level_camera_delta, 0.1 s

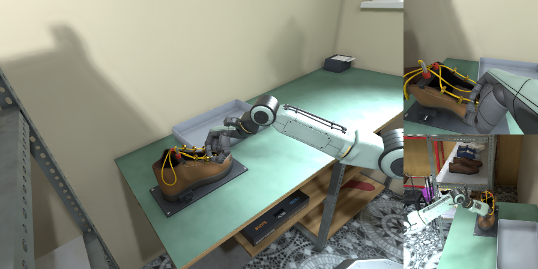R -35 531 646, -44 86 -27, -43 6 90, 0, tips 22 42 129, 25 66 131, 8 53 78, -13 50 70. Base. Camera 622, -7 55 84, 99 13 0

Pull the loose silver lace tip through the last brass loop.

R500500500500500500501t500499500i500501500m500500500r500499500
